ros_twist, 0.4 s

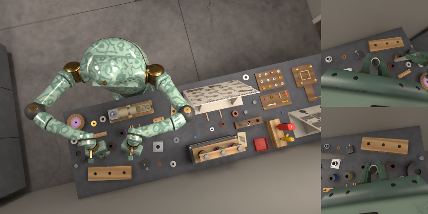R 580 -58 232, 50 21 -84, 39 -92 0, 19. L 576 108 284, 62 -21 -76, -32 -95 0, 19. Base. Camera 418 273 1405, -12 0 -99, -3 100 1

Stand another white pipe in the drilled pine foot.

right_twist: {linear: {x: 0.120, y: -0.039, z: -0.042}, angular: {x: 0.07, y: -0.15, z: -0.09}}
right_gripper: {position: 0.001}
left_twist: {linear: {x: 0.000, y: 0.000, z: 0.000}, angular: {x: 0.00, y: 0.00, z: 0.00}}
left_gripper: {position: 0.000}
cmd_vel: {linear: {x: 0.000, y: 0.000}, angular: {z: 0.000}}
